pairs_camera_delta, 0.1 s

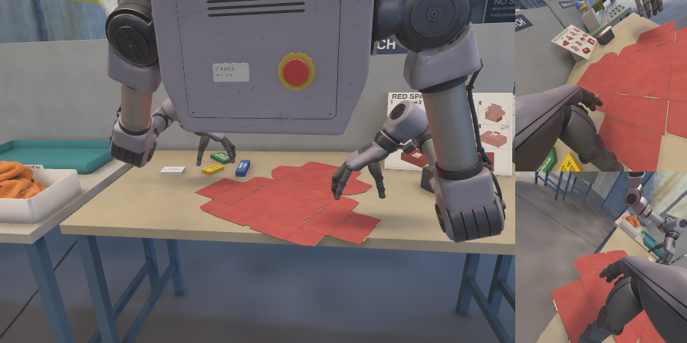R 265 59 958, 4 93 37, -99 0 12, 96, tips 15 -11 123, 26 104 125, 5 105 125, -16 104 122, -39 101 104. L -143 -37 1247, 4 93 36, -97 12 -20, 96, tips 15 10 123, 26 -104 125, 5 -105 125, -16 -105 122, -39 -101 104. Base. Camera 520, -4 -93 -37

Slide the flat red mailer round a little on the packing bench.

R: position x=+0 y=+12 z=+5 grip=-13 thumb thumb_x=+0 thumb_y=+10 thumb_z=+1 index index_x=-1 index_y=-10 index_z=+1 middle middle_x=+0 middle_y=-10 middle_z=+0 ring ring_x=+1 ring_y=-10 ring_z=+0 little little_x=+2 little_y=-7 little_z=+4 | L: position x=+2 y=+11 z=+7 grip=-13 thumb thumb_x=+0 thumb_y=-10 thumb_z=+1 index index_x=-1 index_y=+10 index_z=+1 middle middle_x=+0 middle_y=+10 middle_z=+0 ring ring_x=+1 ring_y=+10 ring_z=+0 little little_x=+2 little_y=+7 little_z=+4 | base forward=+0 left=+0 turn_left=+0.0
